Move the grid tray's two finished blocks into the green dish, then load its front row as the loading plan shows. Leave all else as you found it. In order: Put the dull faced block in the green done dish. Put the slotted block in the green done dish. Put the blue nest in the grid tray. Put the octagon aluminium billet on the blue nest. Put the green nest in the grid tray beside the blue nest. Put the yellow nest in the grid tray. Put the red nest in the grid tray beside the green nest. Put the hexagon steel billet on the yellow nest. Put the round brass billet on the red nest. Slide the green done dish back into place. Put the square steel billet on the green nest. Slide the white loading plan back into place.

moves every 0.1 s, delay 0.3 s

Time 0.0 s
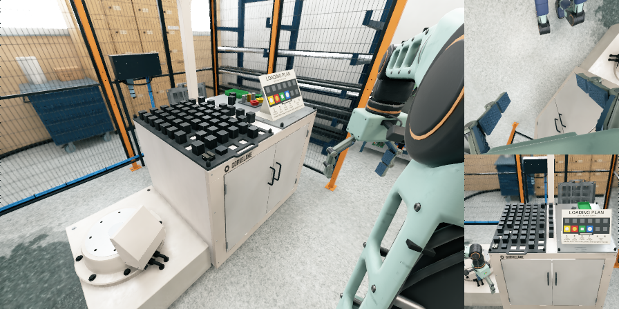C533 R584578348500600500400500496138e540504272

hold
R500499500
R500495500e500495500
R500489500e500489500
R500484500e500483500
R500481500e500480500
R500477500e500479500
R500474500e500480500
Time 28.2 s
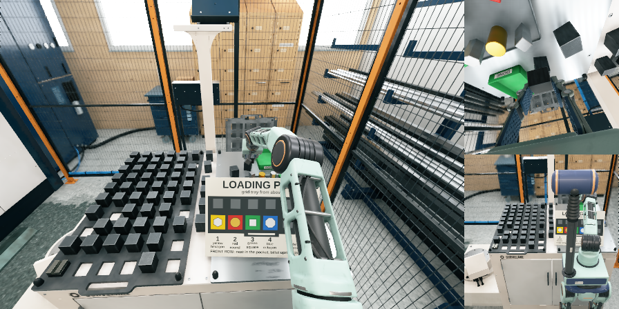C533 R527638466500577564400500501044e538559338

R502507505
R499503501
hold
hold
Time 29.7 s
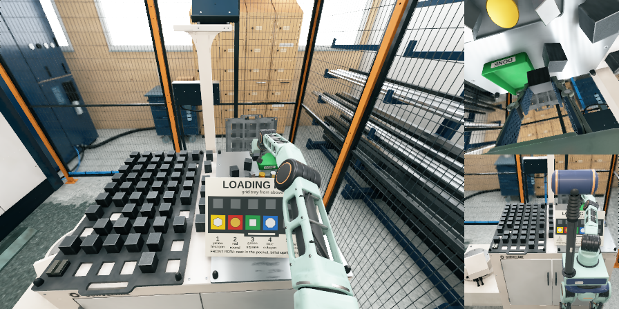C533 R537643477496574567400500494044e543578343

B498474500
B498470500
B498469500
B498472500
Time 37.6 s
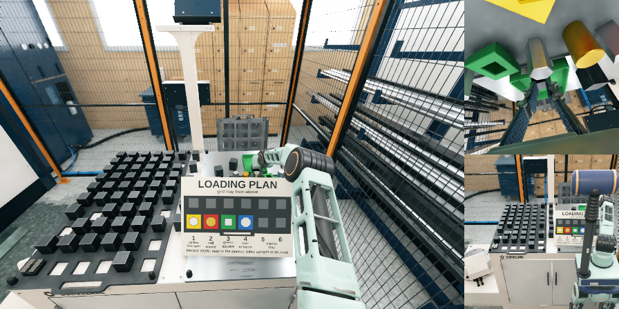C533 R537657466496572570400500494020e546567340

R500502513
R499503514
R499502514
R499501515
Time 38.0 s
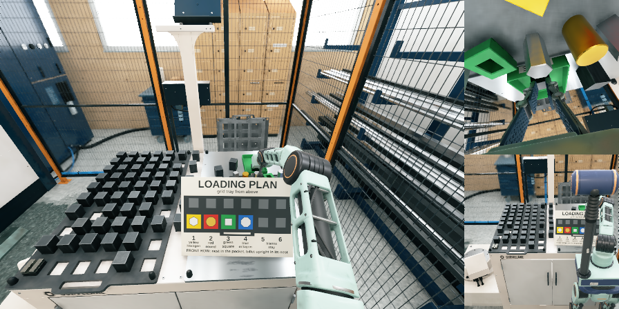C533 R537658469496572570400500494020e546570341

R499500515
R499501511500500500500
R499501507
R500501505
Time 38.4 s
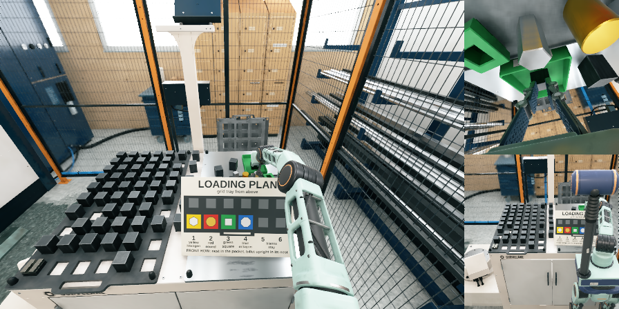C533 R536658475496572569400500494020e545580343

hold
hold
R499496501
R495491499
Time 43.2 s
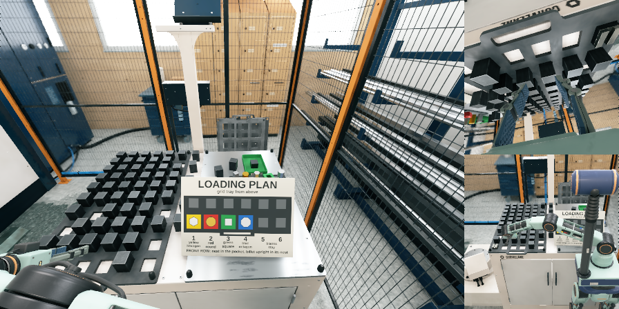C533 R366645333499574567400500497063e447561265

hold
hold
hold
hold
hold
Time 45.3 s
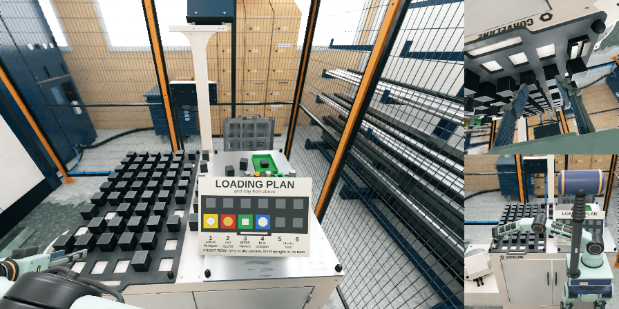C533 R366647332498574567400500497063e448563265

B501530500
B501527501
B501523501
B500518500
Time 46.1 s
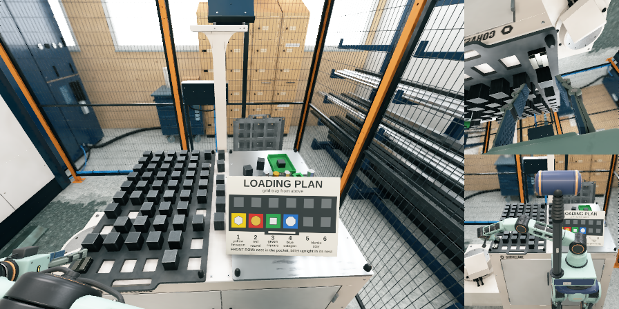C533 R366647332498574567400500497063e447563265

hold
hold
R500501500
R499505502499501500500
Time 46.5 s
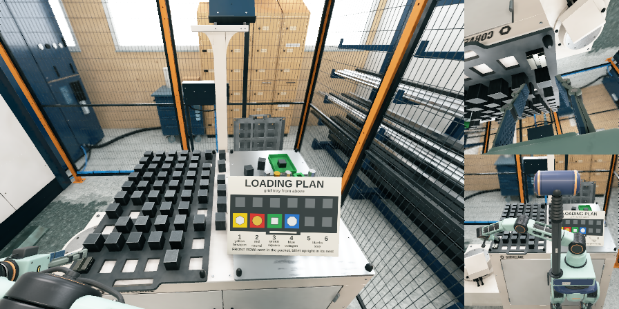C533 R366647332498574567400500497063e446563265

R499511504498501500500
R499521504497501500500
R499529502496501500500
R499531500
R500528500
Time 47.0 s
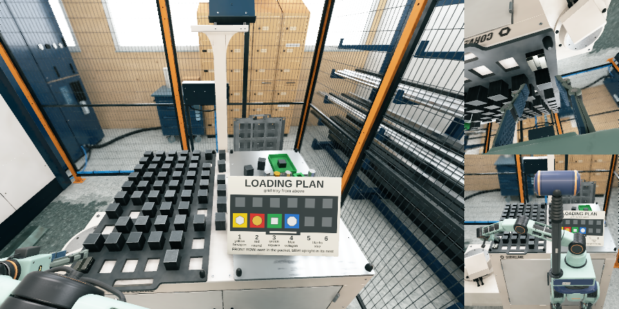C533 R366649333499575566400500498063e446566266

R500520500
R500513500
R500506500
hold
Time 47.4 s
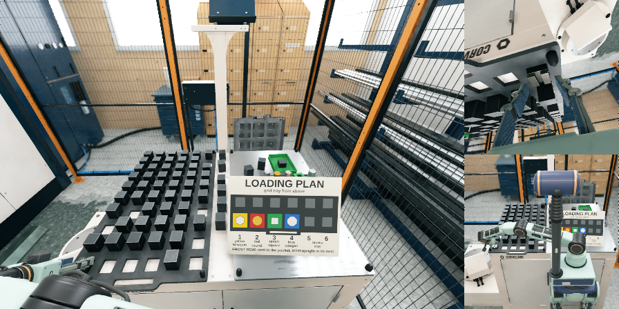C533 R366662334500578563400501499063e444574268

R500500500
R500500500500500500472
hold
hold
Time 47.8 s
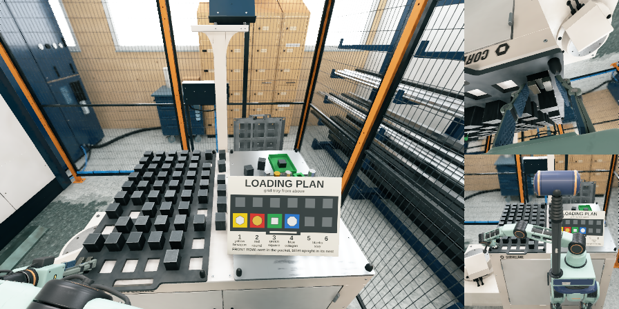C533 R366666334500578563400500499063e443576268

hold
hold
hold
hold
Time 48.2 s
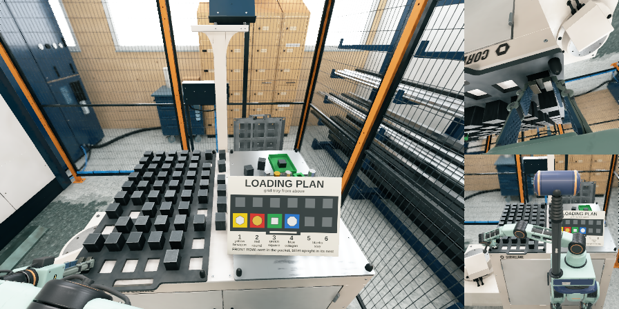C533 R366666334500577563400500499045e443576268

hold
R500495500
R500488500
R500475501
R503465503
R511459508
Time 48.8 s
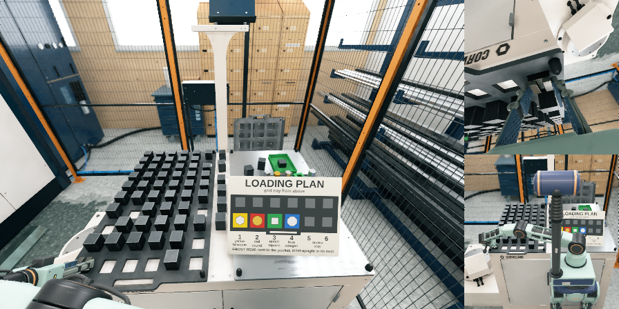C533 R366665333500578563400500499044e444576268

R519459514
R528464521
R534472527
R539480530
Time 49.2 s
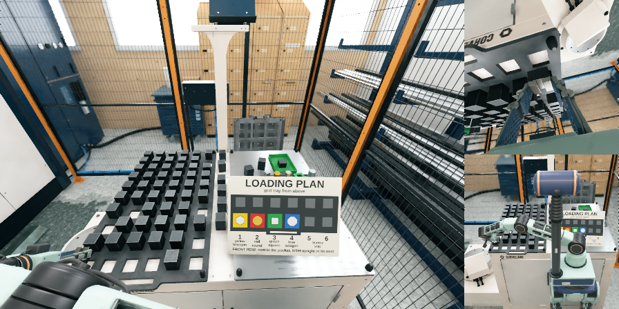C533 R369650336499578563400500499044e446565268

R542485532
R542490532
R543493533500500499500
R543497533
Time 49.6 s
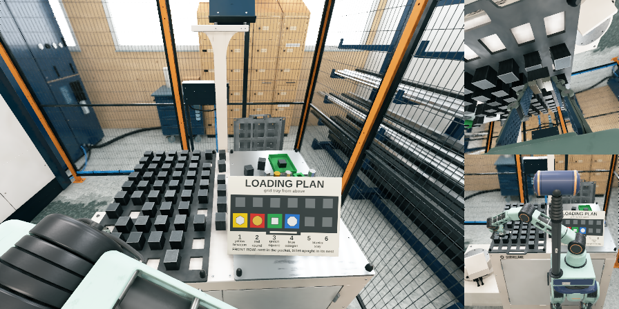C533 R384640348499578563400500499044e455547271

R543499532499500500500
R543500532497500500500
R542501532496500499500
R542502533495500499500
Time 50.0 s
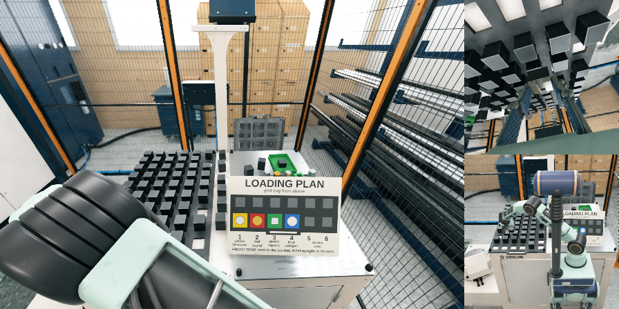C533 R403638363499578563400500498044e463537276

R542502533494500500500
R543501533494500500500
R542501532495500500500
R541501532496500500500
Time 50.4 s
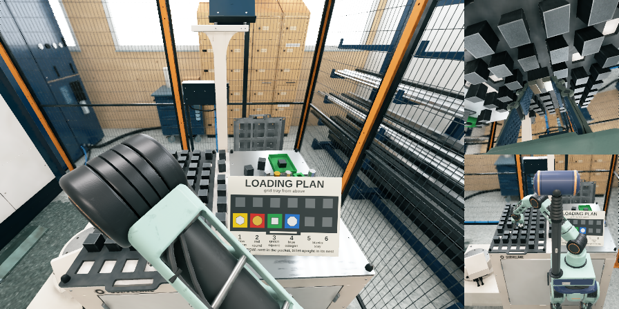C533 R422640377499582557400501498044e472532286

R542500534497499500500
R541500534498499500500
R541499534498500500500
R541499533499500500500
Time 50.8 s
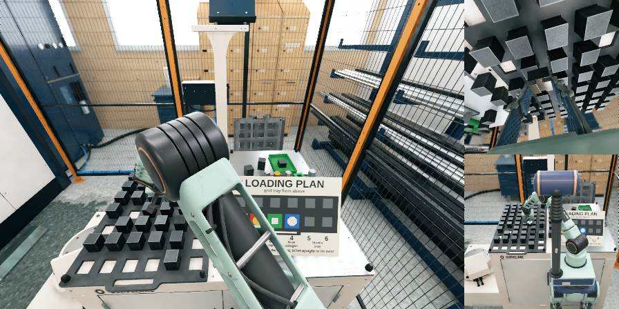C533 R441641392499586550400500497044e484530299

R542498534
R541498535e529506523
R540497535501499500500e530508523
R542497536e528508520
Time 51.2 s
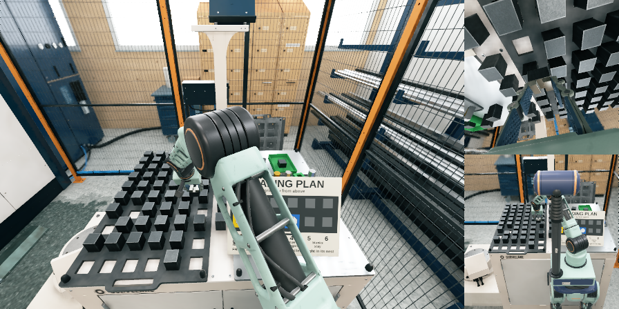C533 R459642407499588548400501497044e495531309

R540496535
R539495535502500501500
R540495535503500500500
R540494535504499500500
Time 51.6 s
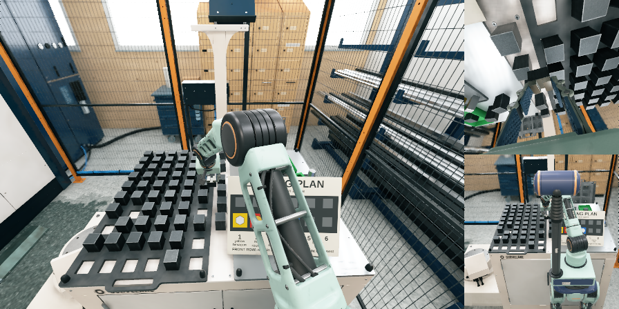C533 R478641423498588548400501496044e508534319

R539493536504499500500
R539493536505500500500
R540494537505500501500
R539494536506500501500
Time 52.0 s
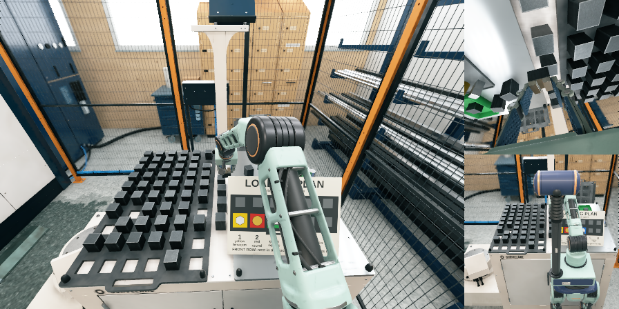C533 R495640438498586551400501495044e519540327

R540495537507500500500
R538497536507500500500
R537499535507500500500
R531503529
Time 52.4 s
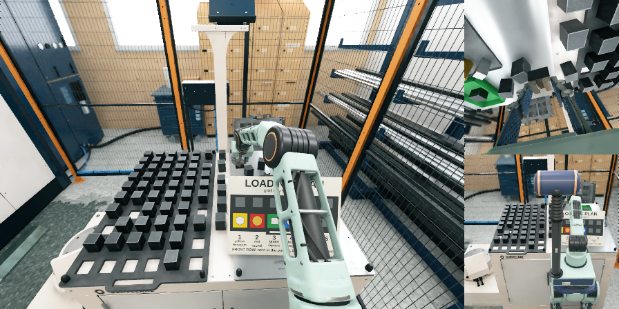C533 R513638455497582557400500495044e530548333

R523506522503500500500
R512508512
R503507504
R500502500
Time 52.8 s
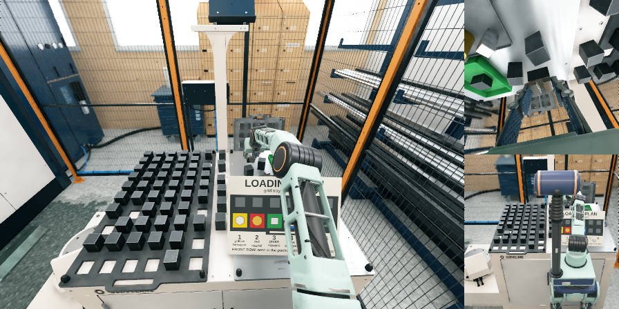C533 R528639468497578562400501495044e538562339

R499500499
hold
hold
hold
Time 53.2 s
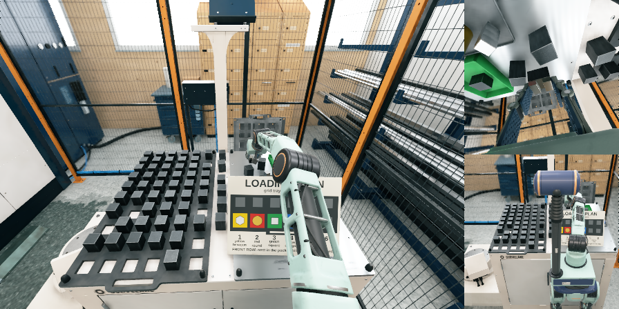C533 R531642471497577564400501495044e539568341

hold
R500497499
hold
R500497499
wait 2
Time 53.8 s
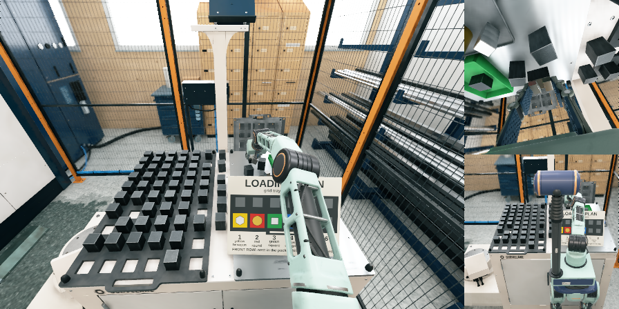C533 R530642471497577563400501495044e539568341

B500498500
B500495500
B500489500
B499483500
R501498499500499501500 B499478500
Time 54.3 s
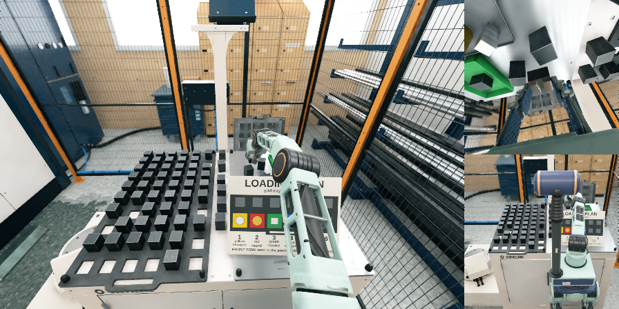C533 R530642471497577563400501495044e539568341

B499474500
B500471501
B500468501
B499465501
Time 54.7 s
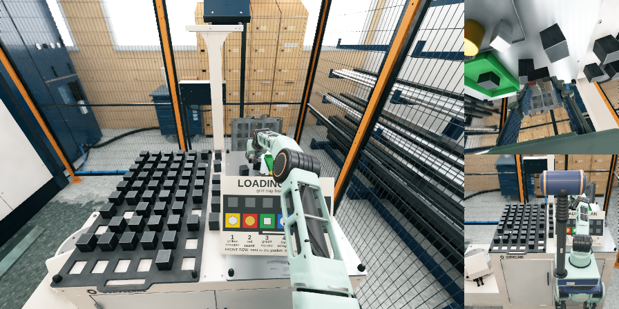C533 R530642471496577563400500494044e538568341

B499464500
B499465500
B499466500
B499468501
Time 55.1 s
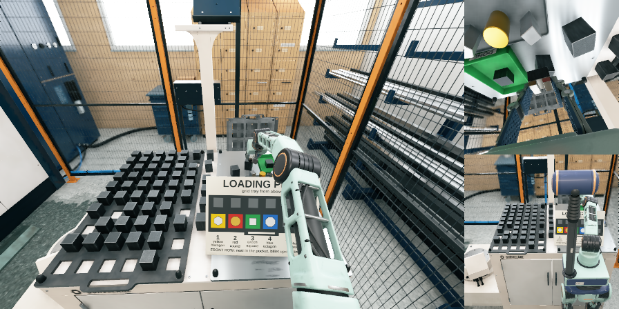C533 R530642470496577563400500494044e537568341

B499471501
B499474500
B500478500
B500483500
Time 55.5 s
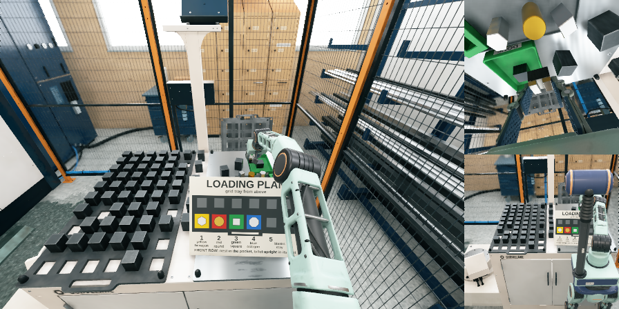C533 R530642471496577563400500494044e538568341

B500489500
B500495500
hold
hold
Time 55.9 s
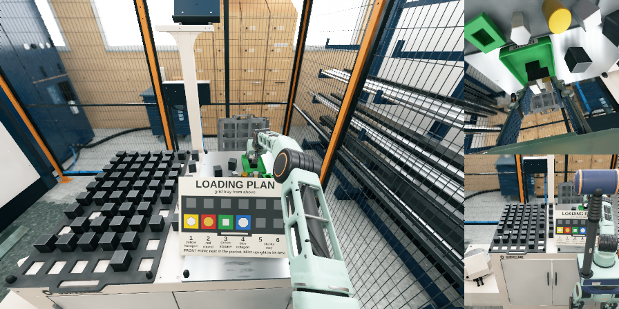C533 R530642470496577563400500494044e539568341

hold
hold
R502502498
R504507497
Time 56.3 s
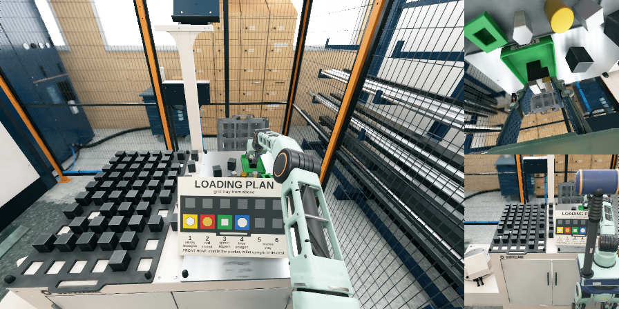C533 R530642471496577563400500494044e540568341

R505515497
R504522498
R502527498
R501525500
R500521499
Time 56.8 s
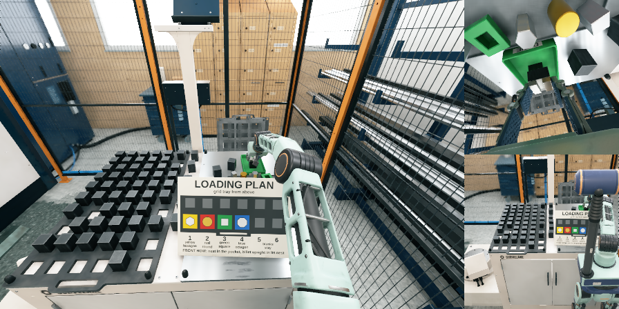C533 R531646470496577563400500494044e540569341

R499517499
R500512499
R500508500
hold
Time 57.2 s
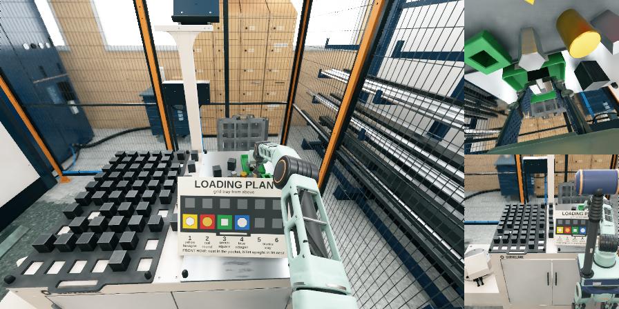C533 R532658470496577563400500494044e541575342

R500503499
hold
hold
R500499500500500500500
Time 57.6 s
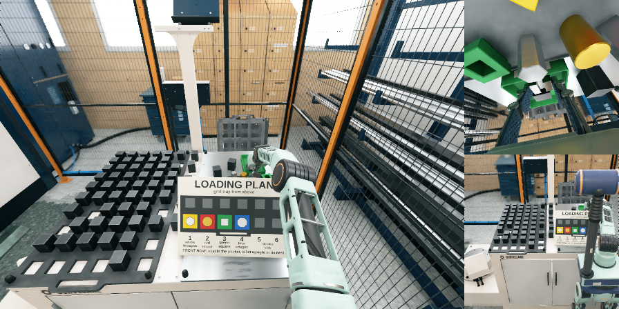C533 R532661470497577564400501494044e540578343

hold
hold
hold
R500499499
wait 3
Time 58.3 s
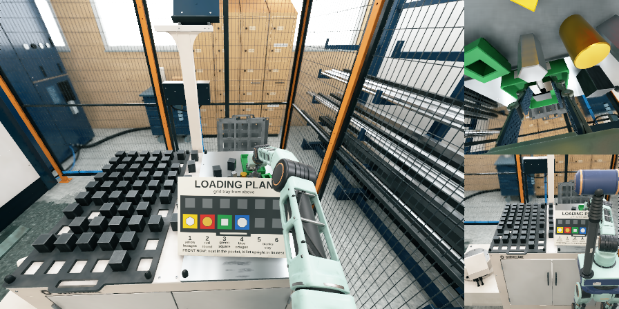C533 R532661470497577564400501494044e540577343

R500500500500500500512
hold
hold
hold
R500499500
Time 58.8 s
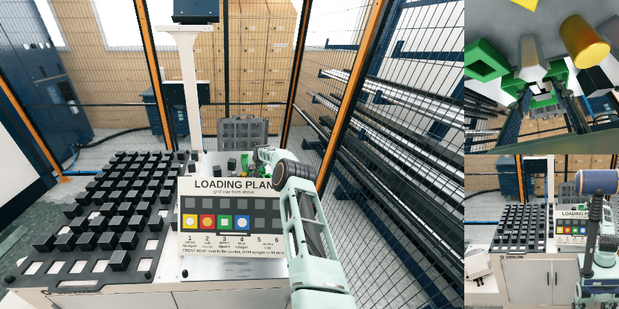C533 R532661470497577564400501494046e540577343

R500497500
R500492499
R500484499
R500477499
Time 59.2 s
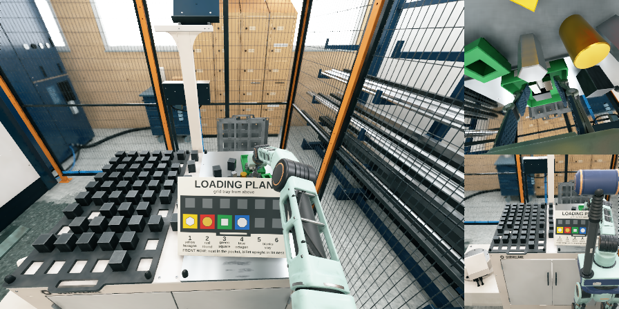C533 R532661470497577564400501494057e540577343

R501477498
R505482495
R512486486499500500500
R519487478497500501515
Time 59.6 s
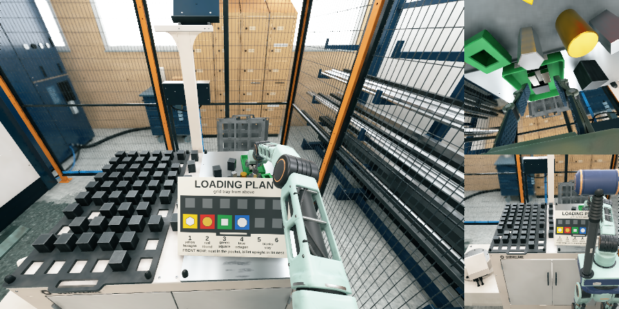C533 R532655470497577564400501494057e540573342

R524489472491502500500
R526493469485503500500
R523496471482503500500
R522497473481504500500
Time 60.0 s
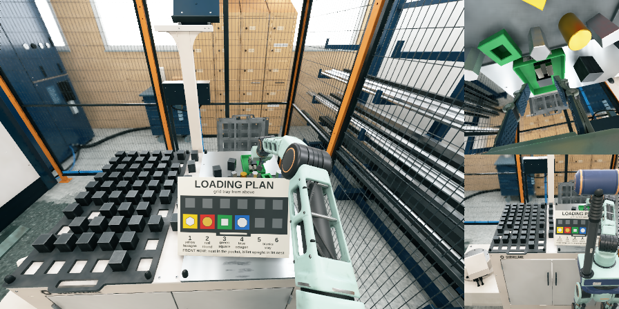C533 R537648464497578562400500494057e545562338

R521499473481504500500
R521500473481504500500
R524501469481504499500
R525502467484503499500
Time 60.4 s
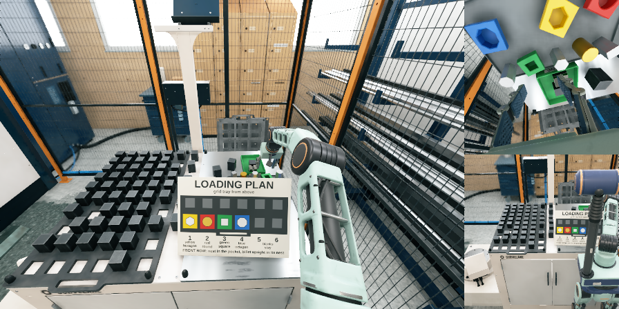C533 R547645451499591542400500499072e548559337

R523502469490502500500
R520503473
R513504482
R506504491
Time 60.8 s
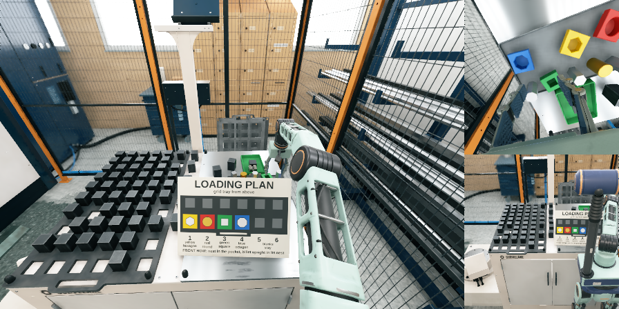C533 R558645438501598518400500505072e550565338

R502503498
hold
hold
hold
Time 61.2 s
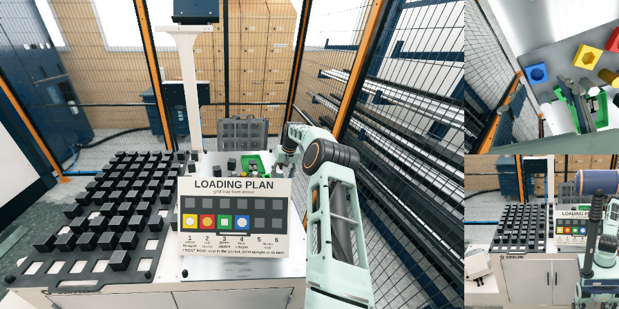C533 R563647430501599515400500506072e555558335

hold
hold
hold
R500501500
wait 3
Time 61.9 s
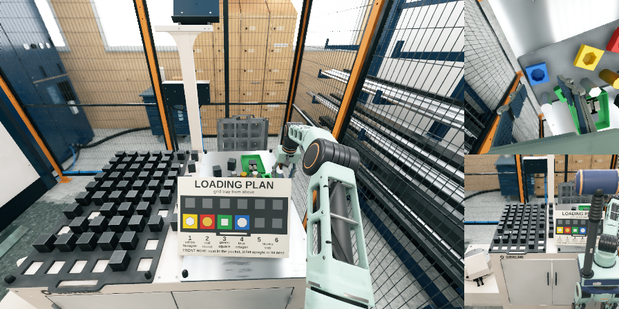C533 R564647430501599514400500506072e555558335

R503503500500501500500
R506508500
R506517500500502500500
R503524500
R501527500
